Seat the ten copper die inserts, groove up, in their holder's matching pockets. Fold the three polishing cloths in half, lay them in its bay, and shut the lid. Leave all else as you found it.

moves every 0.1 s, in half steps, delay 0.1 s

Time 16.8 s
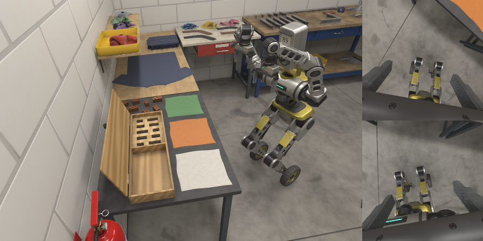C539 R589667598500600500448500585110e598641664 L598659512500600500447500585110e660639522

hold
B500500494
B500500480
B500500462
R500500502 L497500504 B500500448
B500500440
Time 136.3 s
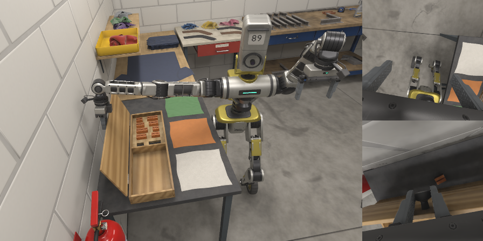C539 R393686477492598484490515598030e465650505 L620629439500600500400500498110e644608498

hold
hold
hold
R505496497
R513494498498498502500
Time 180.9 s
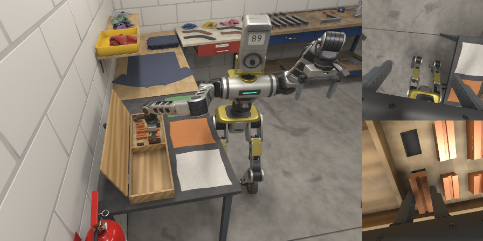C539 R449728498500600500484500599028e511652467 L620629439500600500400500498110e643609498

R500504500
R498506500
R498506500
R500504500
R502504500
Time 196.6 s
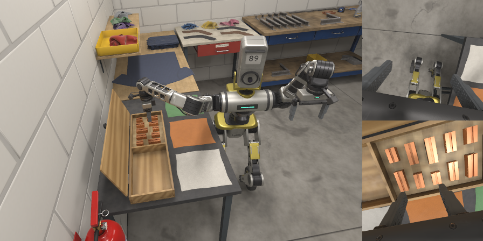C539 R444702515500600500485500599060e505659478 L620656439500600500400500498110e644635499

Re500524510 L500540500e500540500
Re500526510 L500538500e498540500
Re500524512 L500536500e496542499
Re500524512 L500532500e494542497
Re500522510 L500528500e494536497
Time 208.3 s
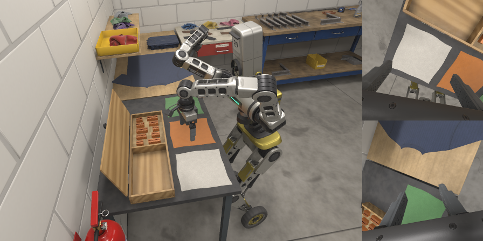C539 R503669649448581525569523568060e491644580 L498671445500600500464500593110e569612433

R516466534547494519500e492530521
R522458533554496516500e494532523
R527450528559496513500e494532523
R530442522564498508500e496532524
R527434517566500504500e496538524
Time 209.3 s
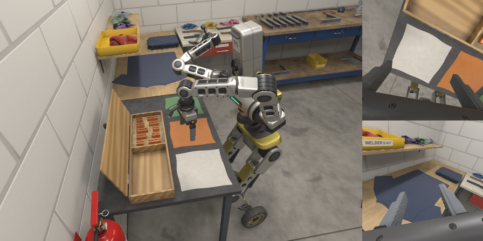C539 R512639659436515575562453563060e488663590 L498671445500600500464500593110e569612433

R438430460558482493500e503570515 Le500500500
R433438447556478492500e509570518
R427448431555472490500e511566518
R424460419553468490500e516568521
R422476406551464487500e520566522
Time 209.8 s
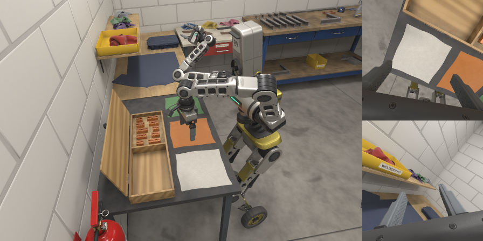C539 R495622646423484562547420538060e489681595 L498671446500600500464500593110e569612433

R424492394550458485500e526560525
R426508384548454483500e530558526
R433524380544452482500e534556527
R440544373541448477500e536552527
R453560369537444474500e541546530
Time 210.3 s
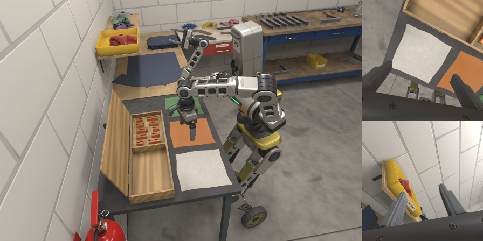C539 R475621618404478518524404510060e497698602 L498671446500600500464500593110e569612433

R467576370534442472500e547542533
R482588370529442467500e545536533
R499594364525438464500e541524530
R514588350520436461500e526506525
R523564356513446464500e500482512
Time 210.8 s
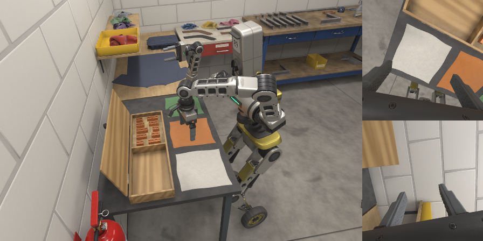C539 R467642582407508464497401486060e508708610 L498671446500600500464500593110e569612433

R523538378509462471500e480466500
R521524400509474475500e472460497
R522522413508480477500e474458497
R525526421510484478500e478456498
R525532429513486476500
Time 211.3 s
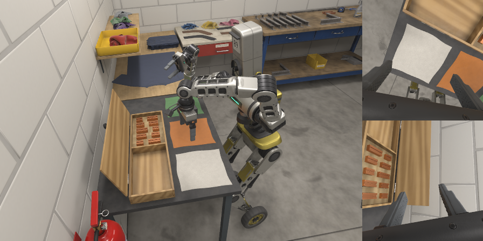C539 R473654550431536438477407472060e505701611 L498671445500600500464500593110e569612433

R526538440513490476500
R524542450513494476500e486464497
R524544458513496474500e491462502
R525546466515500474500e491462502
R523548474515502476500e495464503
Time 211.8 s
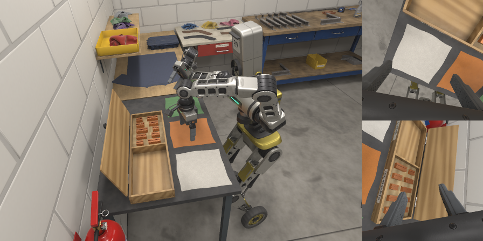C539 R479665534447559439459419458060e501690611 L498671445500600500464500593110e569612433

R522550482517504477500e497468506
R522550490517506477500e499468506
R521548496515510476500e501470506
R518548499515512476500e500472502
R517548505517512477500e501472504
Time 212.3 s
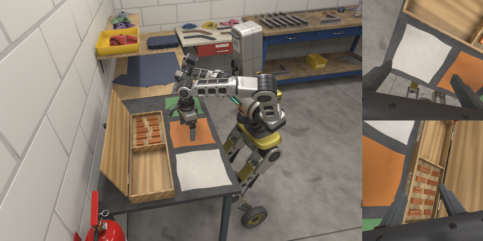C539 R486680530461579453438439451060e500680612 L498671446500600500464500593110e569612433

R517546509516514479500e502476509
R516542513514514480500e505478507
R515540515514516480500e504478509
R515540517514516480500e507478507 Le500498500
R515538519514516482500e507480505
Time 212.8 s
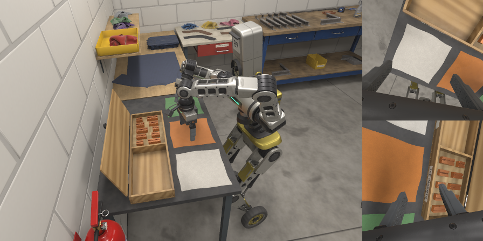C539 R490691532471590468422458453060e501675614 L498671446500600500464500593110e569612433

R514534521514516482500e507484507
R514530521513518484500e506482509
R514530521511518486500e507486505
R514526521511516486500e506492509
R514524521511514486500e507488507
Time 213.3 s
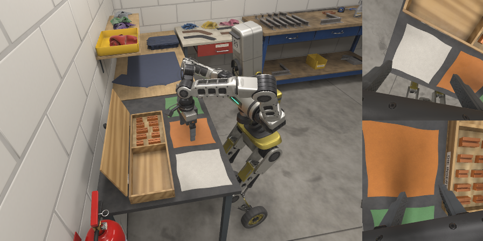C539 R494700538482597482410477463060e503670616 L498671445500600500463500593110e569612433

R512522521510516488500e507488507
R511520518508516489500e507492507
R511518516508514491500e505492505
R511516516508512491500e505496507
R509514516506510491500e507496505
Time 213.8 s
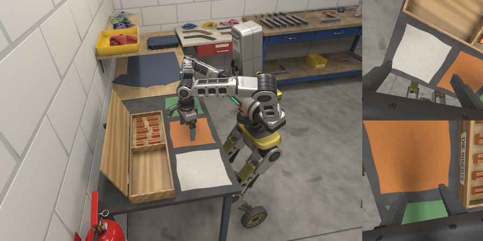C539 R497706544492599493404491475060e505667618 L498671446500600500464500593110e569612433

R508514514505510493500e506494503
R508510512505510495500e504496503
R508508510505508495500e503496505
R505508507503506494500
R503506507503504496500
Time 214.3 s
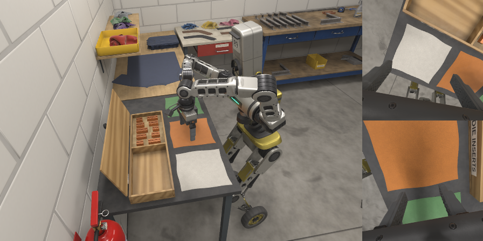C539 R499709547498600498401497483060e506666619 L498671445500600500464500593110e569612433

R503504505503504496500
R504502503
R502502502
hold
hold
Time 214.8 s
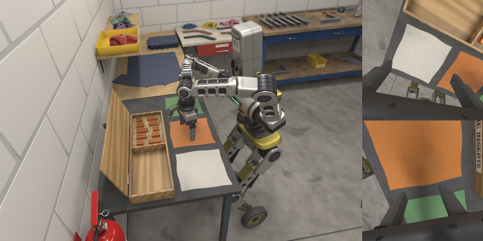C539 R500710548500600500401500486060e506667619 L498671445500600500464500593110e569612433

hold
R500502500500500500480 L500508508500494500460e497502495
L502518521500486500460e496506491
R500506500 L504530535500478500460e492510488
R500510500 L504538543500470500466e488512490
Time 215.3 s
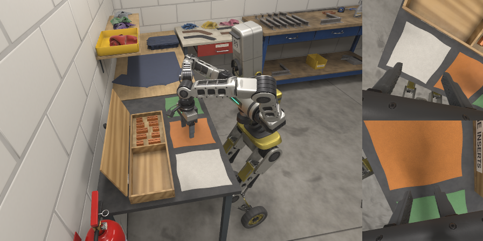C539 R500711548500600500401500486040e506667619 L498675450500600500455500589065e568613431

R500514500 L505542548500468500500e483512491
R500518500 L505542550500468500500e481514492
R500522500 L505540550500466500500e479516494
R500524500 L505540550500466500500e476516496
R500524500 L505540550502468500500e475512501
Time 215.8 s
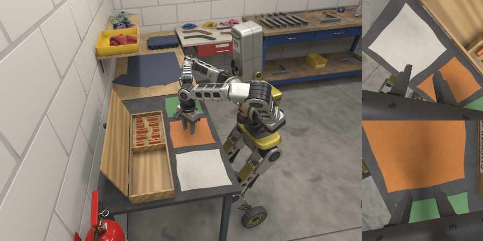C539 R500716548500600500401500486040e506668619 L500685462500600499432500573040e564616430

R500524500 L507542548502468500500e479504516
R500526500 L505542548500468500500
R500526500 L505540550500466500500
R500526500 L505540550500466500500
R500526500 L505542548500468500500
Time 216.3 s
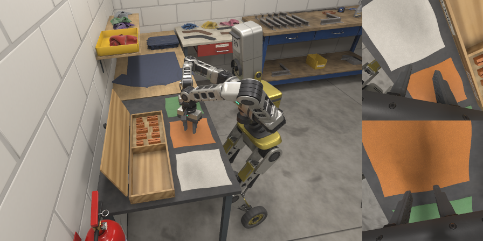C539 R500723548500600500401500486040e507670620 L501696475500600500413500549040e558617435

R500526500 L505542548500468500500
R500526500 L507540550502468500500
R500524500 L507540550502468500500e484498552
R500524500 L505542548500468500500
R500526500 L505542548500466500500
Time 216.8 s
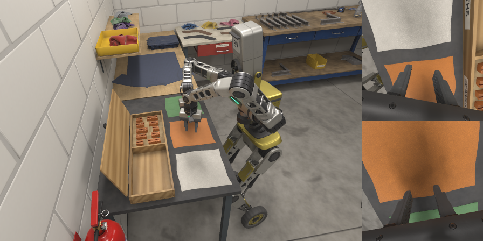C539 R500729548500600500401500486040e506673620 L503708488500600500402500521040e552617448

R500526500 L505540548500466500500e478512543
R500524500 L505540548500468500500e472520529
R500524500 L505544548502470500500e467528522
R500522500 L505554540500476500500e465534514
R500520500 L503564529500484502500e458544506
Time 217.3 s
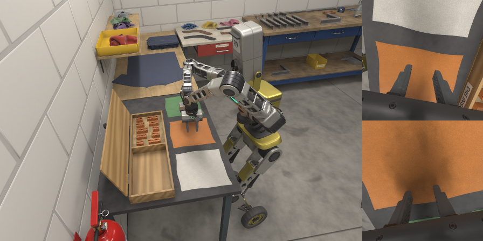C539 R500736548500600500401500486040e506675620 L505720501501600500400500491040e546621459

R500516500 L501574518e454554497
R500512500 L502578513502498500500e453562491
R500508500 L500566508e463556489
L501546506e475542491
L502522502e487522495
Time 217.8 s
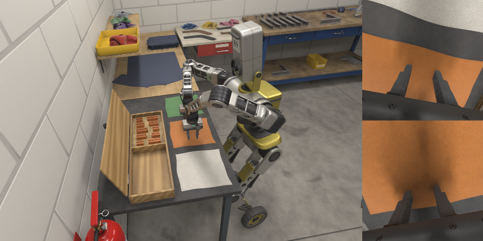C539 R500740548500600500401500486040e506676619 L505738505500600500401500486040e534635458

R500500500 L500506500
hold
hold
L500500500
R500504500 L500506500
R500510500 L500510500
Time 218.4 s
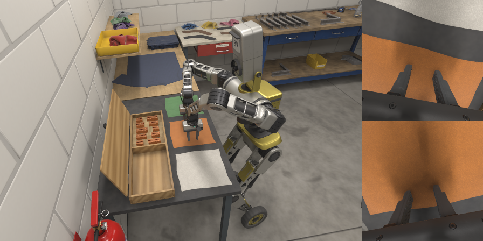C539 R500740548500600500401500486040e506676619 L505740506500600500401500486040e532638458

R500512500 L500512500
R500512500 L500512500
L500510500
L500508500
R500502500 L500508500
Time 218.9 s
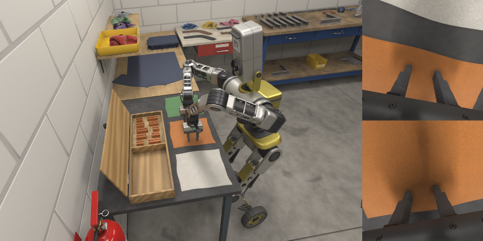C539 R500742548500600500401500486040e506677619 L505743506500600500401500486040e531639459

hold
R500504500
L500506500
hold
hold
L500504500
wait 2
R500504500502502500495 L500506500500500500495
hold
R500504500500500500500
hold
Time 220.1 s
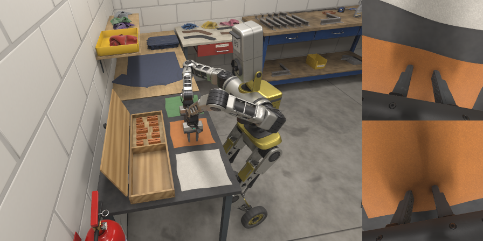C539 R500742548500600501401500486036e505677619 L505743506500600500401500486036e531639459

R500506500500500500496 L500506500500500500495
hold
R498504500500500500495 L498504500500500500496
L498506500
R498504502500500500496 L498506500500500500495
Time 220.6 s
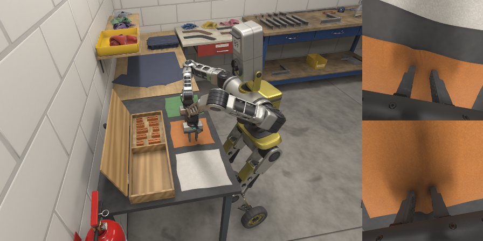C539 R500742548500600500401500486028e505677619 L505743506500600500401500486028e531640459

hold
R500506500500500500495 L500506500500500500495
hold
R500506502500500498495 L500506498500500500495
hold
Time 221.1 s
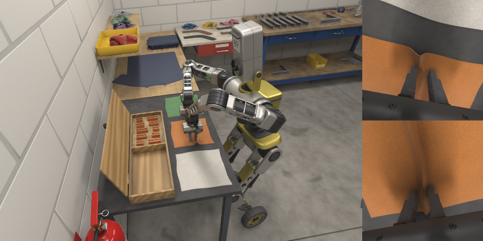C539 R500742548500600500401500486016e506677619 L505743506500600500401500486016e531640459

R498504502500500500496 L498506500500498500496
hold
R500506500500502500496 L500504498500500500496
hold
R500506500500500500497 L500506500498500500497
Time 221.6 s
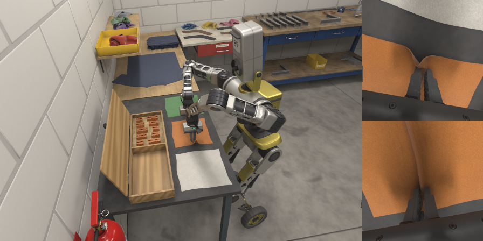C539 R500742548500600500401500487008e506677619 L505743506500600500401500486007e531639458

hold
hold
hold
hold
R500504502
hold
hold
R500506500
hold
hold
hold
hold
L500508498
hold
R500504502 L500506498
hold
R500506500
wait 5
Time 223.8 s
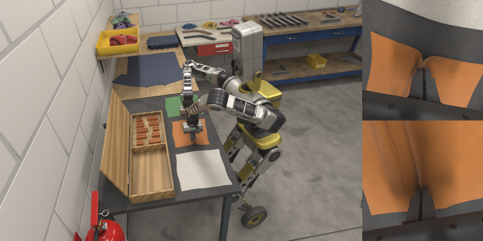C539 R500742548499600500401499486003e506677619 L505743506500600500401500486002e531639459

R500504502 L500508498
hold
L500506498
R500506500
hold
hold
hold
hold
R500504502
L500508498
hold
R500506500 L500506498
hold
hold
hold
hold
R500504502
L500508498
hold
R500506500 L500506498
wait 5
R500504502 L500508498
hold
L500506498
R500506500
hold
hold
hold
hold
L500508498
hold
hold
R500494502 L500498500
R500482502 L500486500e501502484
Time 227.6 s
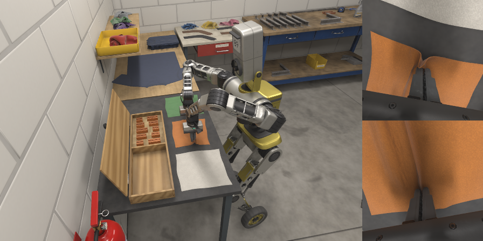C539 R500742548500600500401499486003e506677619 L505743506500600500401500486002e531639459

R500466500 L500466498e504498470
R500454498 L500452498e511484474
R500448500 L500448498e515476483
R500448502502500498500 L500448500500500498500e517476485
R500448500 L500448500
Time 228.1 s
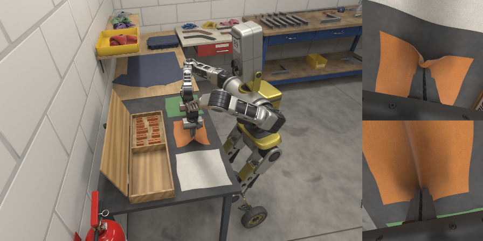C539 R500731548500600500401500486003e506673620 L505732505500600500401500486002e534636453

R498450500 L500448500
R498450500 L500450498500500500500
R498448500 L500450498
R498448500 L500450498
R498450498 L498450498
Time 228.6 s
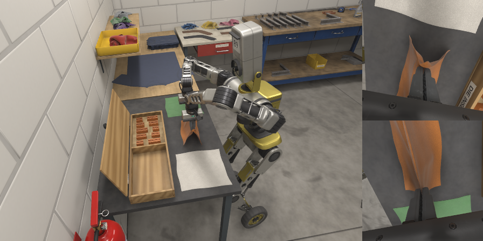C539 R500717548500600501401500486003e506669619 L505718505500600500401500486002e539630449

R494454491500500500500 L494452491
R489456484500500502500 L491454484500500502500
R486458477499500504500 L488456477499500504500
R484458475499500504500e481472472 L486458475499500504500
R483458472499500504500 L485458473499500504500
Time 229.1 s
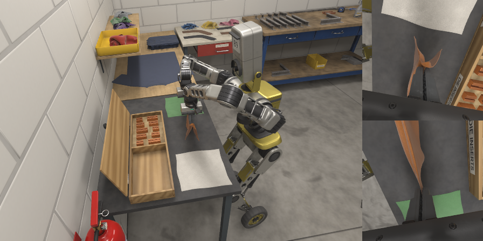C539 R498706544499600500401499486003e502666615 L503706502499600500401499486002e542627446

R484460475499500504500 L485460473499500504500
R488470479499500504500 L488468479499500504500e516486491
R490478486 L492478486
L495488493
R498496498
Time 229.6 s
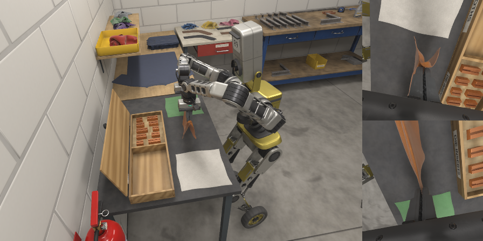C539 R494696538496600499401496486003e498660608 L500696496496600500401496486002e546624442

R500500500
hold
hold
hold
hold
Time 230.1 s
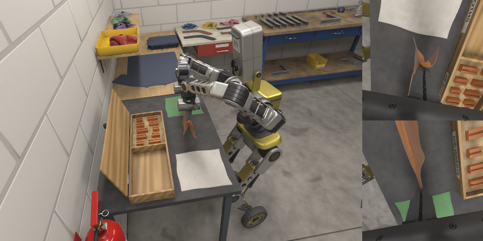C539 R494696538496600499401496486003e498660608 L500696496495600500401496486002e546624442

hold
hold
hold
hold
hold
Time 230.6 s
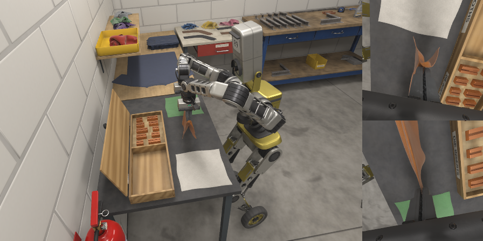C539 R494696538496600499401496486003e498660608 L500696496496600500401496486002e546624442

R496500487500500502500 L498500487500500502500
R493498472499500504500 L493498470499500504500
R490496453501500506500 L491496451499500506500
R489496441501500506500 L489496441499500506500
R486496436499500508500 L486496434499500506500
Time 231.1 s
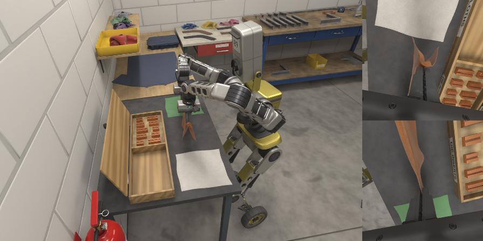C539 R493696533493600499401493486003e495658603 L499696491493600499401493486002e548623438

R486496436499500508500 L486496434499500508500
R487496437499500508500 L486496436499500508500
R488496435499500508500 L486496434499500508500e527502466
R486496434499500508500e489480441 L488496435499500506500
R486496434499500508500 L488494435497500507500
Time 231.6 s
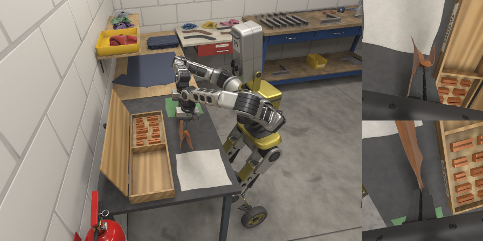C539 R489694515486599499402486486003e488655586 L495695473486599499402486486002e554625426

R486494436499500508500 L486494434499500508500
R486496436499498508500 L486496436499500508500
R487496437499498508500 L486496436499500506500
R487496437499500508500 L486496436499500506500
R483496438499500508500 L482496435499500508500
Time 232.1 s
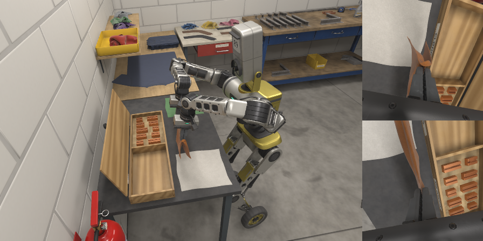C539 R485693496479598498403479486003e487651566 L490693454479598498403479487002e562628415

R477496441499500508500 L479496441496500509500
R467498449498500510500 L467498449496498509500
R457500457498500512500 L456500455498498512500e497508495
R446502461497500514500 L448502462497500514500
R442500465497500516500e506494477 L443500467497500516500
